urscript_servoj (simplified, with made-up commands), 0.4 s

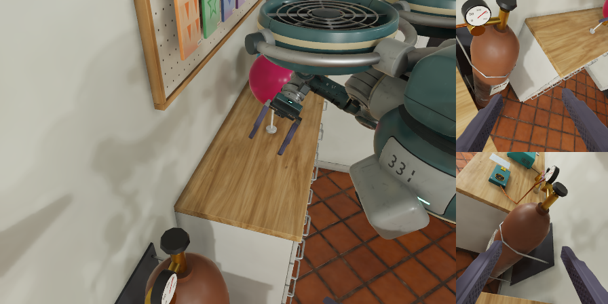R joints -45 14 80 118 -73 93 -97, 151 -370 1329, 75 40 -53, 65 -63 44, 80. L joints 67 40 -55 82 -70 87 -26, 367 79 1377, -14 -69 -71, -87 -26 43, 80. Torso joints 929. Camera 546 186 1851, -34 -69 -63, -89 46 -2
right: servoj([-0.7789, 0.2477, 1.3916, 2.0604, -1.2704, 1.6203, -1.6982])
right: rq_move(0)
left: servoj([1.1715, 0.6967, -0.9608, 1.4341, -1.2192, 1.5138, -0.4519])
left: rq_move(0)
set_torso([0.929])

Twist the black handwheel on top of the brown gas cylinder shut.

right: servoj([-0.7620, 0.2760, 1.3497, 2.0799, -1.2980, 1.5964, -1.6498])
left: servoj([1.1692, 0.6964, -0.9614, 1.4334, -1.2202, 1.5121, -0.4534])
